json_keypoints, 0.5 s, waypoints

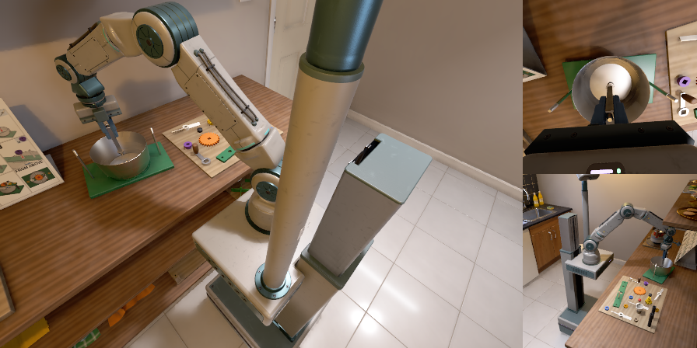R 615 205 160, 0 0 -100, -22 -98 0, 12. Base. Camera -166 336 678, 43 -52 -74, -72 -69 6
{"arm": {"points": [614.5, 205.6, 280.3, 618.4, 220.5, 160.3, 611.6, 189.6, 160.4]}, "base": [0.0, 0.0, 0.000]}

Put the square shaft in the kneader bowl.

{"arm": {"points": [609.3, 207.5, 269.0, 612.2, 217.1, 149.0, 607.9, 197.5, 149.0]}, "base": [0.2, 0.0, 0.000]}
